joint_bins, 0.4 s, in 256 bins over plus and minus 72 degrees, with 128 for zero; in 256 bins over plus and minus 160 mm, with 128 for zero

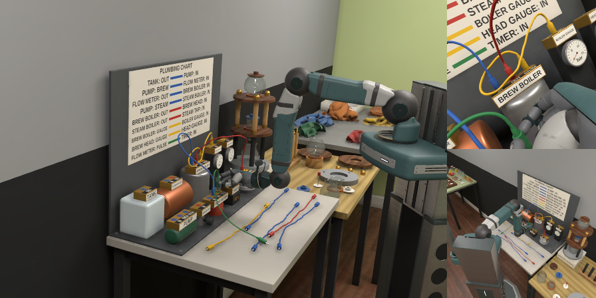R joints 32 75 105 -77 79, 589 -289 109, 95 10 -30, 11 -99 1, 2, tips 18 34 107, 18 57 109, 7 45 62. Torso joints 779. Base. Camera 1060 1523 777, -25 -93 -27, -97 24 6

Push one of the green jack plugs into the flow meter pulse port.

128 129 127 126 127 0 128 128 128 128 128 128 128 128 128 128 128 128 128
